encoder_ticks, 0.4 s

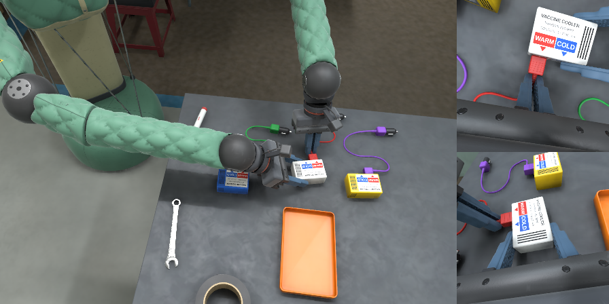R joints 76 -2 -83 48 -83 33 -28, 1028 327 23, 35 74 -58, 90 -43 0, 55. L joints 86 48 -96 76 88 -61 3, 985 398 17, 31 -15 -94, -42 -91 1, 5. Torso joints 578. Camera 1314 -66 831, -46 28 -85, 51 86 0
2912,2025,1101,2593,1101,2428,1730,55,3032,2599,960,2916,3053,1354,2086,5,578

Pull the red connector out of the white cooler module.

2912,2027,1104,2597,1105,2431,1725,45,3031,2604,960,2922,3049,1355,2090,0,578
